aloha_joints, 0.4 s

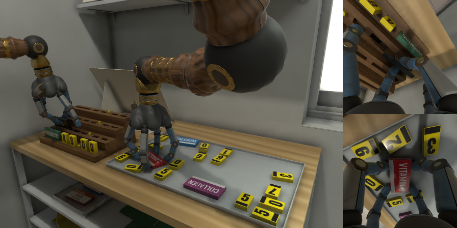R joints 37 37 -87 84 37 -87 130, 623 -86 22, 0 0 -100, 13 -99 0, 75, tips 0 -47 178, 48 1 178, 1 47 178, -47 -1 178. L joints 64 45 -89 90 42 -80 11, 694 339 94, 17 -4 -98, -95 26 -18, 7, tips 0 13 179, 115 0 177, 0 -14 178, -116 0 177. Torso joints 541. Base. Camera -33 -386 377, 91 32 -28, 32 -95 -2
[1.111, 0.780, -1.560, 1.573, 0.740, -1.401, 0.194, 0.04, 0.000, 0.013, 0.179, 0.115, 0.000, 0.177, 0.000, -0.014, 0.178, -0.116, 0.000, 0.177, 0.644, 0.643, -1.516, 1.465, 0.638, -1.517, 2.263, 0.38, 0.000, -0.047, 0.178, 0.048, 0.001, 0.178, 0.001, 0.047, 0.178, -0.047, -0.001, 0.178, 0.541, 0.000, 0.000, 0.000]

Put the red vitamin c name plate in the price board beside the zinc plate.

[0.951, 0.850, -1.510, 1.411, 0.841, -1.486, 0.198, 0.05, 0.000, 0.015, 0.179, 0.116, 0.000, 0.177, 0.000, -0.015, 0.178, -0.117, 0.000, 0.177, 0.655, 0.662, -1.521, 1.513, 0.656, -1.556, 2.284, 0.31, 0.000, -0.043, 0.177, 0.041, -0.001, 0.177, 0.000, 0.042, 0.177, -0.041, 0.001, 0.177, 0.541, 0.000, 0.000, 0.000]
